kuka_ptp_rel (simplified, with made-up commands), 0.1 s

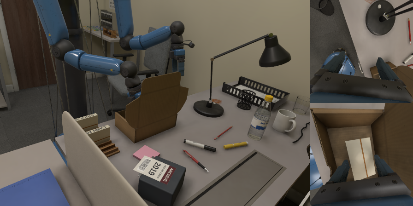R joints -25 10 82 1 -68 120, 536 -1 59, 35 19 -92, 94 -12 33, 76. L joints 15 4 116 1 -109 -139, 463 315 188, 18 4 -98, 82 -56 12, 94. Torso joints 731. Base. Camera 1100 -624 566, -57 68 -46, 73 67 10

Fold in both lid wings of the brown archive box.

R: PTP_REL {A1 -0.03, A2 0.03, A3 0.04, A4 0.01, A5 -0.25, A6 0.06}
